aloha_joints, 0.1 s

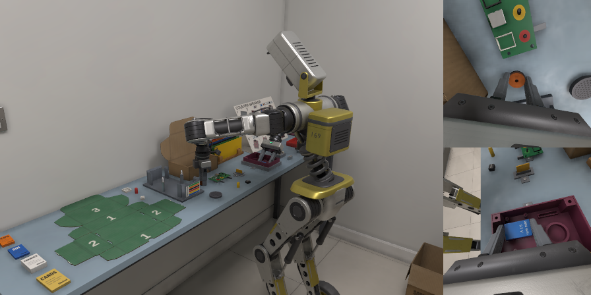R joints 60 52 -88 105 -72 48 -67, 363 -84 30, -13 69 -71, 98 19 0, 53. L joints 83 64 -109 107 -101 66 -63, 392 306 15, 0 -1 -100, -95 33 -1, 31. Torso joints 390. Base. Camera -900 1265 727, 73 -61 -32, -64 -77 0
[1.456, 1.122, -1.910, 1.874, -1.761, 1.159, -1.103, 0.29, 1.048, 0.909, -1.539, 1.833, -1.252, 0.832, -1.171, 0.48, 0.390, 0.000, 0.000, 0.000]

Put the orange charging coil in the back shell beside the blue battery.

[1.467, 1.129, -1.904, 1.883, -1.752, 1.175, -1.105, 0.00, 1.045, 0.904, -1.540, 1.825, -1.251, 0.835, -1.177, 0.39, 0.390, 0.000, 0.000, 0.000]
